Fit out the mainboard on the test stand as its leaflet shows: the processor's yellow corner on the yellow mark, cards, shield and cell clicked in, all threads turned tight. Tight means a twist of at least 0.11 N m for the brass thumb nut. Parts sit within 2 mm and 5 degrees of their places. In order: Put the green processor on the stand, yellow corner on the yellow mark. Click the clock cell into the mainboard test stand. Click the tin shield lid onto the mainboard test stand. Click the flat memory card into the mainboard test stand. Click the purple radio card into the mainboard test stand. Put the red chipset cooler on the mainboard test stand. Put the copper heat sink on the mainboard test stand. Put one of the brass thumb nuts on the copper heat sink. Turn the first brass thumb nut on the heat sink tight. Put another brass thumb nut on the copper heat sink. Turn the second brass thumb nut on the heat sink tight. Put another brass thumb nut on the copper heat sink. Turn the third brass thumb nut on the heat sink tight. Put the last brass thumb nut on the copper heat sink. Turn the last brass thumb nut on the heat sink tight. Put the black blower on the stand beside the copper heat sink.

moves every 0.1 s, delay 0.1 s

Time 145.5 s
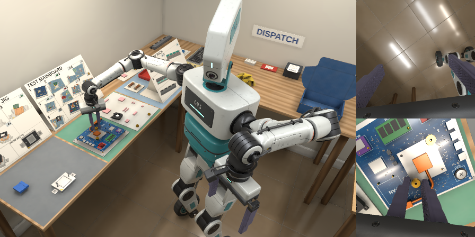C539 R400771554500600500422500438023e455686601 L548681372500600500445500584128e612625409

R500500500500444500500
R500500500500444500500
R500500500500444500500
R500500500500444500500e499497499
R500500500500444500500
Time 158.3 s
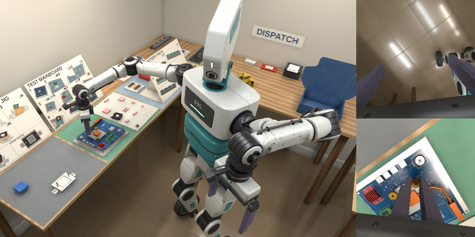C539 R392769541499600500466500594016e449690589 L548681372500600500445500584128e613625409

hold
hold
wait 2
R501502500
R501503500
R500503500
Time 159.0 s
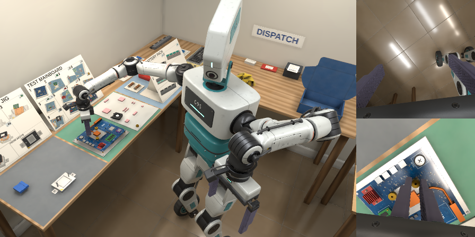C539 R393770541499600500466500594016e449690590 L548681372500600500445500584128e613625409

R500503500
R500504500
R500503500
R500502500
hold
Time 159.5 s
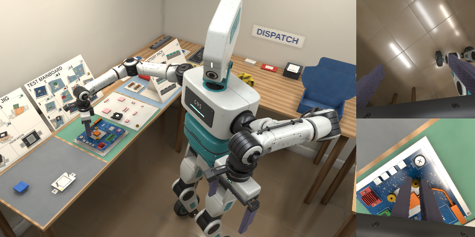C539 R393771541499600500466500594016e449691589 L549681372500600500445500584128e613625409

hold
R500501500500523500500
R500501500500547499500
R500501500500556499500
R500501500500556500500e499498499
R500501500500556500500
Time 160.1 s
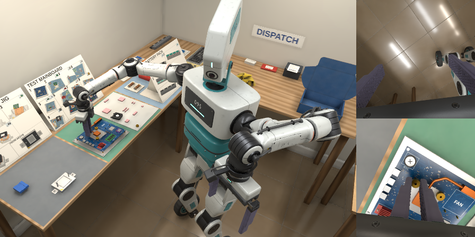C539 R393771541500600500532500595016e449691589 L549681372500600500445500584128e613625409

R500501500500556500500
R500501500500556500500
R500501501500556500500
R500501501500556500500
R500501501500556500500
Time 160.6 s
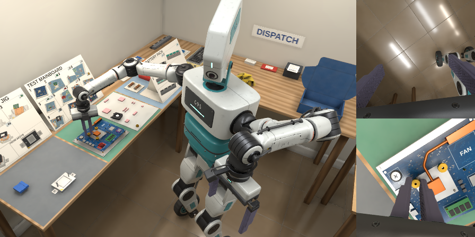C539 R392771541500600500599500517016e449691589 L549681371500600500445500584128e613625409

R500501501500556500500
R500501501500556500500
R500501501500556500500e500497501
R500501501500556500500
R500501501500556500500
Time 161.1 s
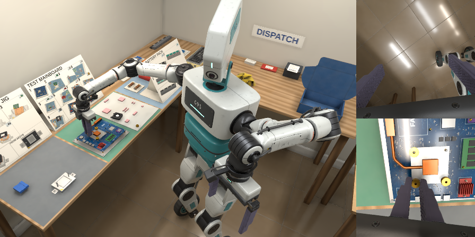C539 R392771541500600500562500421016e449691589 L549681371500600500445500584128e612625409

R500501501501556500500
R501501501501556500500
R501501501500556500500
R501501500500556500500
R501501500500556500500
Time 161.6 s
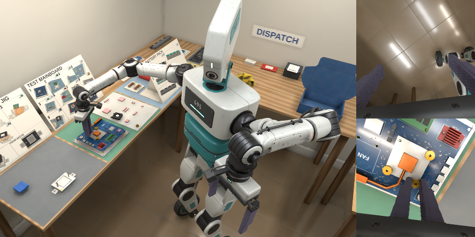C539 R392771541500600500461500408016e449692589 L548681371500600500445500584128e612625409

R501501500500556499500
R501500500500556499500
R501501500500556500500
R501501500500556500500e499499499
R500500500500556500500
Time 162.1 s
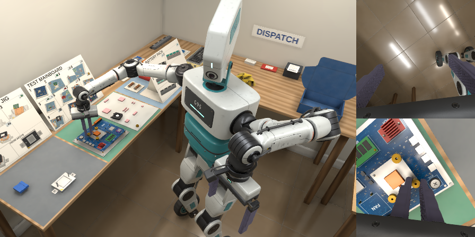C539 R392771541499600500400499491016e449692589 L548681372500600500445500584128e612625409

R500500500500553499510
R500501500500533500507
R500500500500511500500
hold
R500499499500496500500
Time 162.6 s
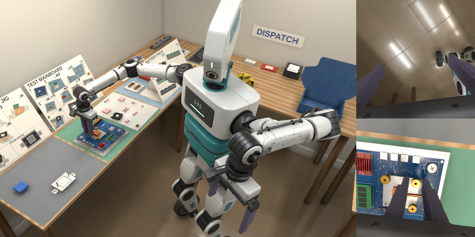C539 R393772541500600500414500550023e449693589 L548681372500600500445500584128e613625409

R500499499500476500500
R500499500500455500500
R500499500500447500500
R500500500500445500500
R500500500500444500500
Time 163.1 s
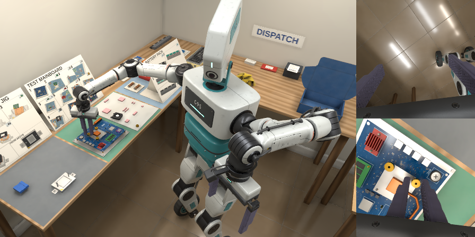C539 R393771541500600500401500486023e449692589 L548681372500600500445500584128e613625409

R500500500500445500500e499495500
R500500500500445500500
R499500500500445500500
R500500500500445500500
R500500500500445500500
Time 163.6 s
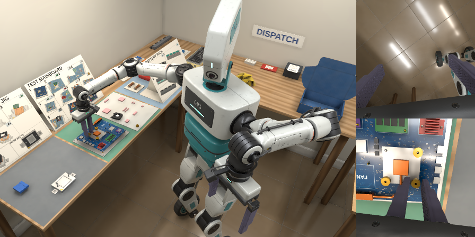C539 R392771541500600500464500407023e449691589 L548681372500600500445500584128e612625409

R500500500500445500500
R500500500500445500500
R500500500500445500500
R500500500500445500500
R500500500500445500500
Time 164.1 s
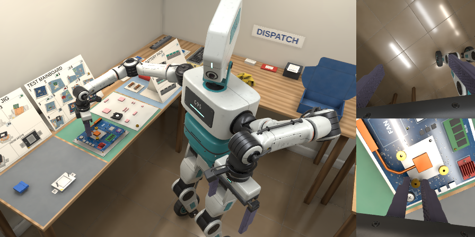C539 R392771541500600500563500423023e449691589 L548681372500600500445500584128e612625409

R500501500500445500500
R500501500500445500500
R500500500500445499500
R500499500500444499500e499497498
R500499500500444500500
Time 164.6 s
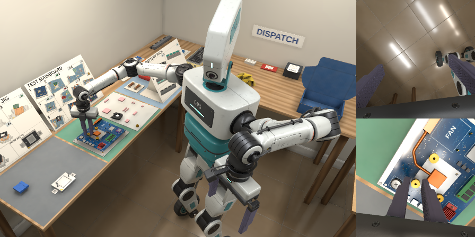C539 R392771541500600500599500517023e449691589 L548681372500600500445500584128e613625409

R500500500500445500500
R500501500500445500500
R500500500500445500500
R500500500500445500500
R500500500500445500500
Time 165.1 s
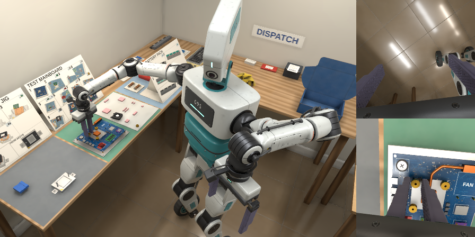C539 R392771541500600500533500594023e449691589 L548681372500600500445500584128e613625409

R500500500500449500500
R500500500500468500500
hold
hold
R500500500500500500500
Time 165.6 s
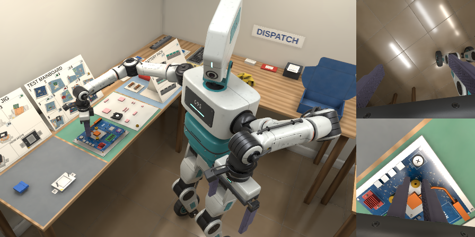C539 R392771541500600500474500596023e449691589 L548681372500600500445500584128e613625409

hold
hold
R500500500500500500477
hold
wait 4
R500500500500504500500
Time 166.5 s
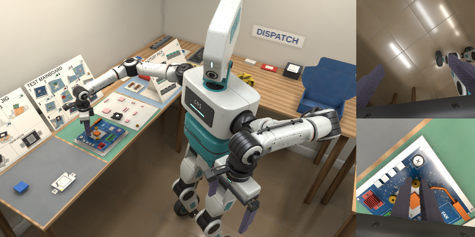C539 R392771541500600500474500596016e449691589 L548681372500600500445500584128e613625409

R500500500500524500500e499496500
R500500500500545500500
R500500500500553500500
R500500500500555500500
R500500500500556500500
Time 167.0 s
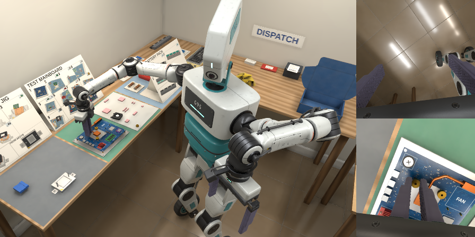C539 R392771541500600500539500592016e449690589 L548681372500600500445500584128e612625409

R500500500500555500500
R500500500500555500500
R500500500500555500500
R500500500500556500500
R500500500500556500500
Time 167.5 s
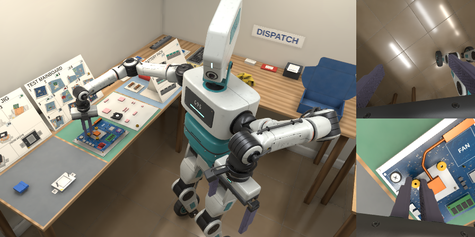C539 R392771541500600500598500521016e449691589 L548681372500600500445500584128e612625409

R500500500500555500500
R500500500500555500500e500498500
R500500500500555500500
R500500500500555500500
R500500500500556500500
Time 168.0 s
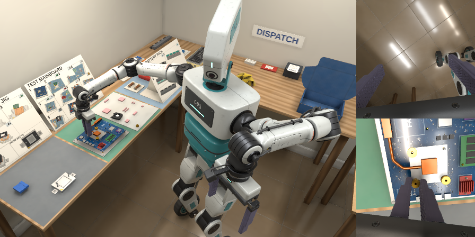C539 R392771541500600500558500418016e449691589 L548681372500600500445500584128e613625409

R500500500500556500500
R500500500500555500500
R500500500500555500500
R500500500500555500500
R500500500500555500500
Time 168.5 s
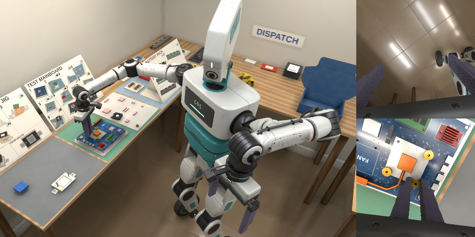C539 R392771541500600500457500410016e449692589 L548681372500600500445500584128e613625409

R500500500501556500500e500496500
R500500500501556500500
R500500500500555500500
R500500500500555500500
R500500500500555500500
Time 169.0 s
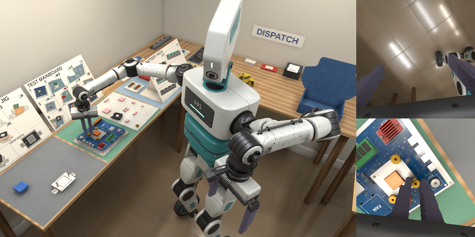C539 R392771541500600500400500493016e449692589 L548681372500600500445500584128e612625409

R500500500500552500510
R500500500500532500507
R500500500500511500500
hold
hold
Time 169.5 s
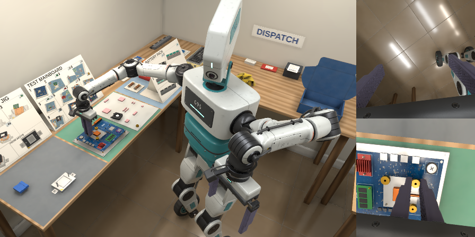C539 R392771541500600500414500552022e449692589 L548681372500600500445500584128e612625409

hold
R500500500500496500500
R500500500500476500500
R500500500500455500500
R500500500500447500500
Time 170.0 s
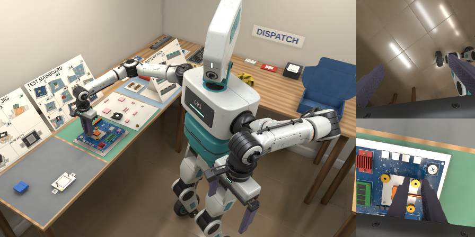C539 R392771541500600500404500528023e449692589 L548681372500600500445500584128e612625409

R500500500500445500500
R500500500500445500500
R500500500500445500500
R500500500500445500500
R500500500500445500500
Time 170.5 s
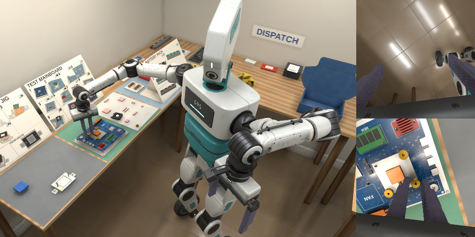C539 R392771541500600500428500431023e449692589 L548681372500600500445500584128e612625409

R500500500500445500500e499495500
R500500500500445500500
R500499500500445500500
R500500500500444500500
R500500500500445500500
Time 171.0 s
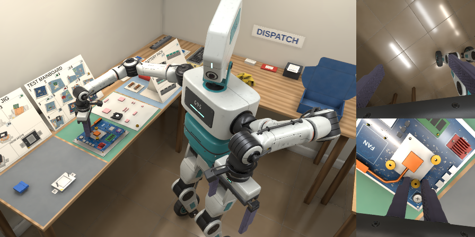C539 R392771541500600500525500403023e449691589 L548681372500600500445500584128e612625409

R500500500500445499500
R500500500500445499500
R500500500500445500500
R500500500500445500500
R500500500500445500500
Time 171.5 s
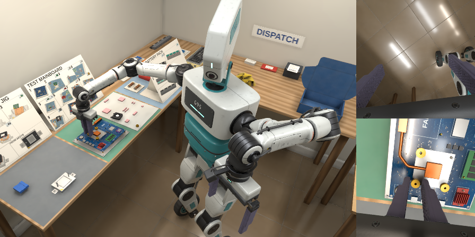C539 R392771541500600500593500464023e449691589 L548681372500600500445500584128e612625409

R500500500500445500500
R500500500500445499500
R500500500500445499500e499497498
R500500500500444500500
R500500500500444500500
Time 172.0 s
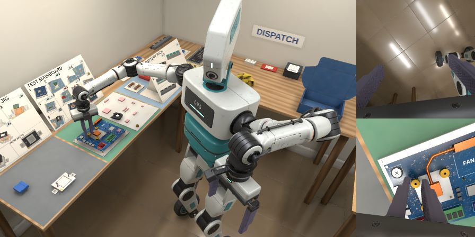C539 R392771541500600500570500571023e449690589 L548681372500600500445500584128e613625409

R500500500500445500500
R500500500500445500500
R500500501500449500500
R500500500500469500500
R500500500500489500500
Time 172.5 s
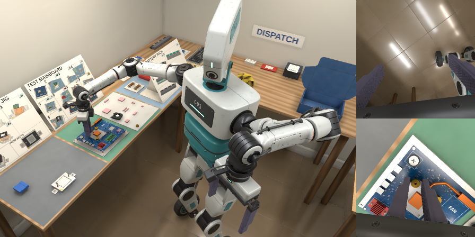C539 R392771541500600500480500598023e449691589 L548681372500600500445500584128e613625409

hold
hold
R500500500500501500477
hold
hold
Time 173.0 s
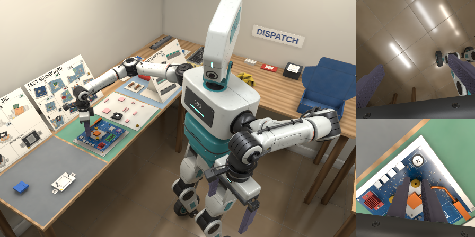C539 R393771541500600500476500597021e449691589 L548681372500600500445500584128e613625409

hold
R500500500500504500500
R500500500500523500500
R500500500500544500500
R500500500500553500500
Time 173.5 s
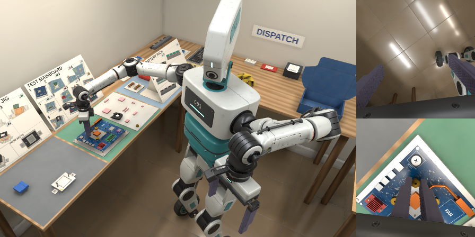C539 R393771541500600500491500600016e449691589 L548681372500600500445500584128e613625409

R500500500500555500500e498497498
R500500500500556500500
R500500501500555500500
R500500501500555500500
R500500501500555500500
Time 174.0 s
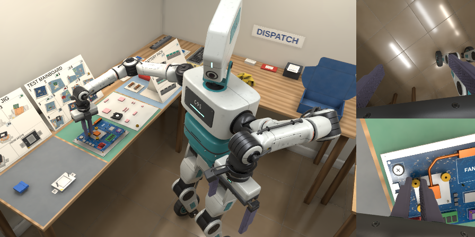C539 R392771541500600500587500549016e449691589 L548681371500600500445500584128e613625409

R500500501500555500500
R500500501500556500500
R500500501500556500500
R500500501500555500500
R501500501500555500500
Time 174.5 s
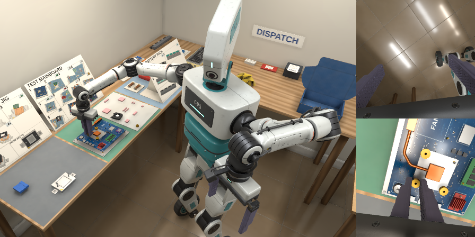C539 R392771541500600500586500448016e449691589 L548681371500600500445500584128e613625409

R501500501500555500500
R501500501500555499500e499498499
R501500501500555499500
R501500501501555500500
R501500500501555500500
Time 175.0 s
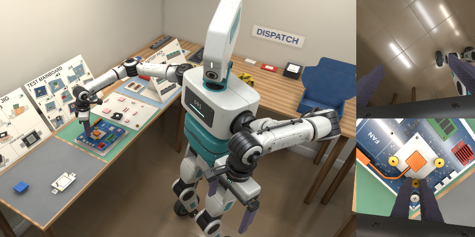C539 R392771541500600500497500400016e449691589 L548681371500600500445500584128e613625409

R501500500500555499500
R501500500500556499500
R501500500500556500500
R501500500500555500500
R501500500500555500500
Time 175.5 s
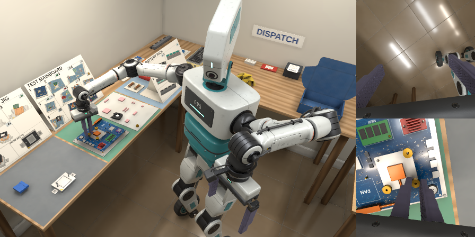C539 R392771541500600500411500454016e449692589 L548681372500600500445500584128e613625409

R501500500500555500500e499499499
R500500500500555499500
R500500500500551499510
R500500500500532500507
hold
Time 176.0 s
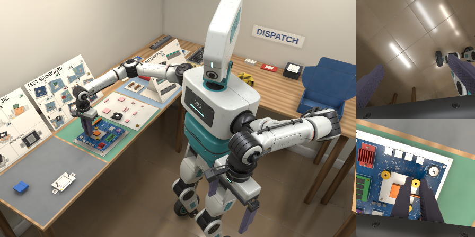C539 R392771541500600500412500548016e449693589 L549681372500600500445500584128e613625409

hold
R500500499500496500500
R500500499500477500500
R500500500500456500500
R500500500500446500500
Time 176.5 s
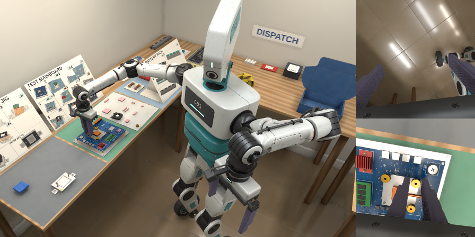C539 R392772541500600500404500529023e449693589 L548681372500600500445500584128e613625409

R500500501500445500500
R500500500500445500500
R500500500500445500500e500496501
R500500500500444500500
R499500500500445500500
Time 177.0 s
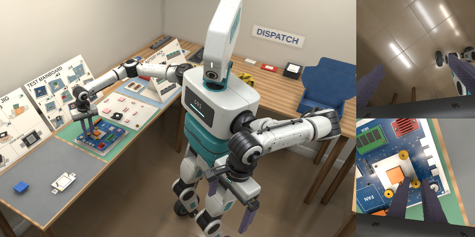C539 R393771541500600500427500431023e449692589 L548681372500600500445500584128e613625409

R500500500499445500500
R500500500499445500500
R500500500500445500500
R500500500500445500500
R500500500500445500500
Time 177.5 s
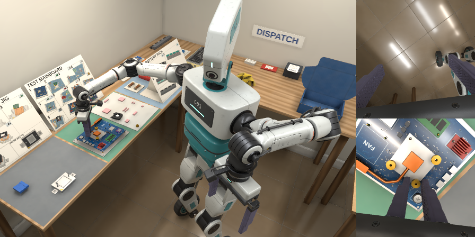C539 R393772541500600500524500403023e449692589 L548681372500600500445500584128e613625409

R500500500500445500500
R500500500500445500500
R500500500500445500500e500496501
R500500500500445500500
R500499500500445499500
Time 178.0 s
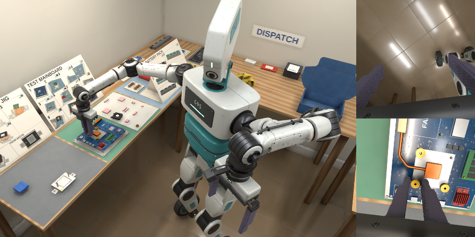C539 R393771541500600500596500473023e449691589 L548681372500600500445500584128e612625409

R500500501500445499500
R500500500500444500500
R500500500500444500500
R500500500500445500500
R500501500500445500500
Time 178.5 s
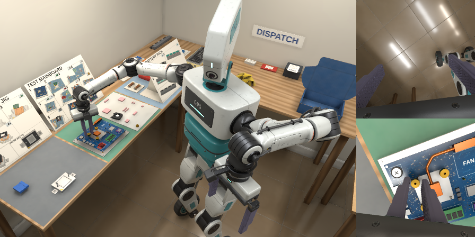C539 R392771541500600500570500571023e449691589 L548681372500600500445500584128e612625409

R500500500500445500500
R500500500500445500500
R500500500500449500500
R500500500500468500500e498496498
hold
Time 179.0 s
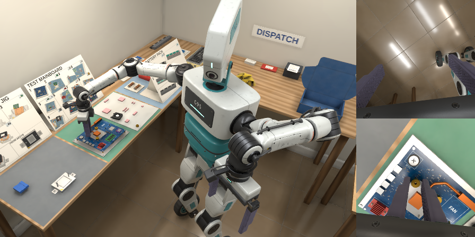C539 R393771541500600500480500598023e449690589 L548681372500600500445500584128e612625409

R500500500500499500500
hold
R500500500
hold
R500500500500500500477
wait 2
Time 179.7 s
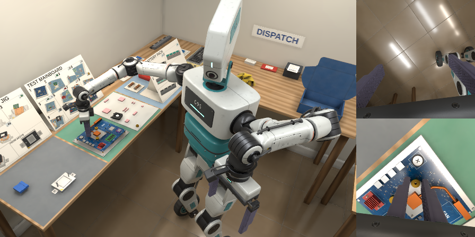C539 R393771541500600500476500597023e449690589 L548681372500600500445500584128e613625409

hold
hold
hold
R500500500500513500500
R500500500500535500500
R500500500500550500500
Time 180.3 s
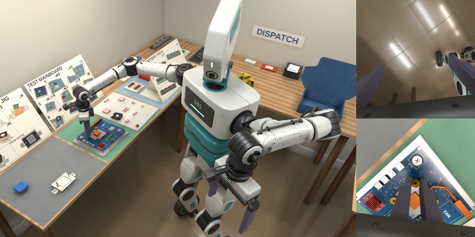C539 R393771541500600500491500600016e449690589 L548681372500600500445500584128e613625409

R500500500500554500500
R500500500500555500500
R500500500500555500500
R500500501500555500500
R500500501500555500500
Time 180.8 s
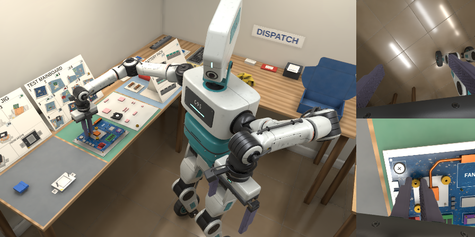C539 R392771541500600500581500558016e449691589 L548681372500600500445500584128e613625409

R500500501500555500500
R500500501500555500500
R500500501500555500500e500498501
R500500501500555500500
R500500501500556500500
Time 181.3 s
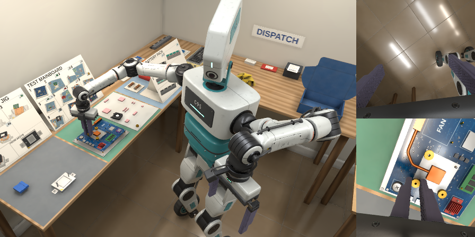C539 R392771541500600500591500458016e449691589 L548681371500600500445500584128e612625409

R500500501500556500500
R501500501500555500500
R501500501500555500500
R501500501500555499500
R501500500500555499500
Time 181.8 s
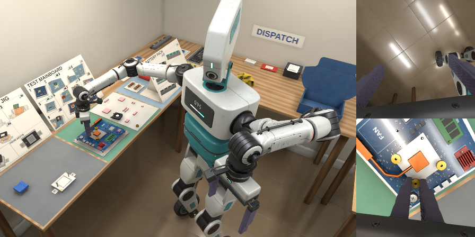C539 R392771541499600500508500400016e449692589 L548681371500600500445500584128e612625409

R501500500501555500500e499498498
R501500500501555500500
R501500500500555499500
R501500500500555499500
R501501500500555500500
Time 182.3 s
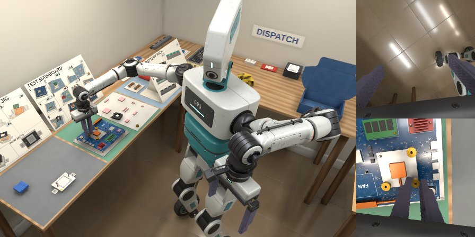C539 R392771541500600500417500444016e449692589 L548681372500600500445500584128e613625409

R501501500500555500500
R500501500500555500500
R500500500500555500500
R500501500500543500510
R500501500500520500507
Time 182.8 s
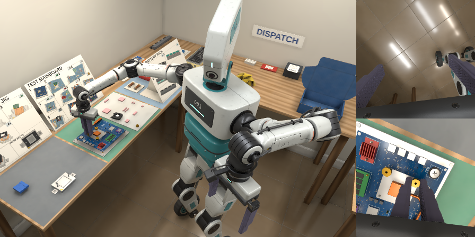C539 R392771541500600500406500535016e449693589 L549681372500600500445500584128e613625409

R500501500500505500500
hold
hold
hold
hold
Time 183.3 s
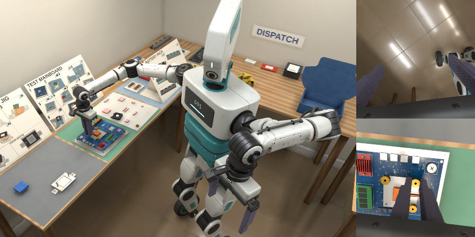C539 R393772541500600500414500551021e449693589 L549681372500600500445500584128e613625409

hold
R500499499500487500500
R500498499500464500500e499494500
R500499500500449500500
R499499501500445500500
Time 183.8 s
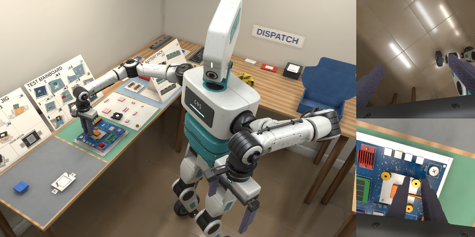C539 R393771540500600500402500517023e449692589 L548681372500600500445500584128e613625409

R500500501500444500500
R500500500500444500500
R500500500500444500500
R500500500500444500500
R500500500500444500500
